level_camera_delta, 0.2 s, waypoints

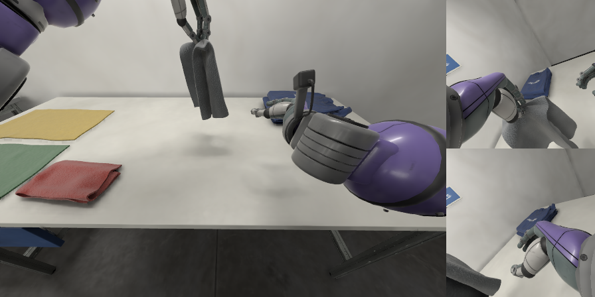R 104 167 356, -56 32 76, 81 1 59, 40, tips 15 19 124, 21 75 125, 4 75 125, -12 75 122. L -59 31 476, 25 95 18, -78 31 -54, 5, tips 12 -39 123, 21 -58 125, 4 -59 125, -12 -54 122. Base. Head 0 40. Camera 1169, 0 64 76, 100 0 0

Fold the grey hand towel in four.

R478504518501491500510t500494500i500505500m500506500r500506500 L500500499500502500496t505484494i499509496m500505498r500500500 B500500500
